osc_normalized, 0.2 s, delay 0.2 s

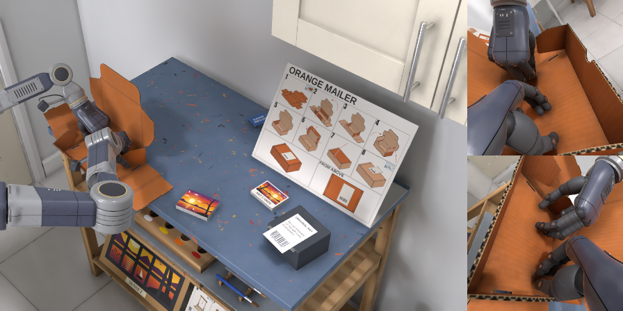R 594 -74 801, 38 -17 -91, 43 90 1, 0, tips 14 37 125, 23 50 125, 6 50 124, -10 43 56, -22 42 51. L 587 49 797, 1 0 -100, -9 100 -1, 35, tips 15 -23 124, 23 -73 125, 6 -73 125, -10 -40 65, -21 -39 59. Base. Camera -201 -1172 2039, 56 48 -68, 65 -76 0

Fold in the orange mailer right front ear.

[0.004, 0.001, -0.003, 0.000, 0.000, 0.000, 1.00, 0.000, 0.000, 0.000, 0.000, 0.000, 0.000, 0.000, 0.000, 0.000, 0.000, 0.000, 0.000, 0.000, 0.000, 0.000, -0.013, 0.003, 0.179, 0.000, 0.000, 0.000, -0.07, -0.002, 0.059, 0.003, -0.003, -0.064, 0.008, 0.000, -0.061, 0.006, 0.000, 0.000, 0.000, 0.000, 0.000, 0.000, 0.000, 0.000, 0.000]
